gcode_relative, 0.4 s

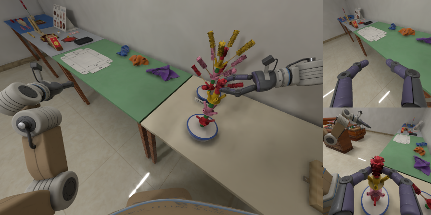R 440 -278 325, 31 87 -39, 94 -34 0, 20, tips 0 -19 145, 0 18 146. L 565 379 294, 88 18 -44, 15 -98 -10, 41, tips 0 29 146, 0 -28 147. Base. Head -6 49. Camera 97 -9 623, 66 -7 -75, -10 -99 0

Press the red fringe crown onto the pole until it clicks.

T1 G91 G1 X0.3 Y0.0 Z6.1 A0.1 B0.0 C-0.2 S4.9
T1 M100 (thumb) 0.0 -1.2 0.6
T1 M100 (index) 0.0 2.0 1.1
T2 G91 G1 X0.2 Y-0.3 Z0.0 A0.0 B0.0 C0.0 S41.1
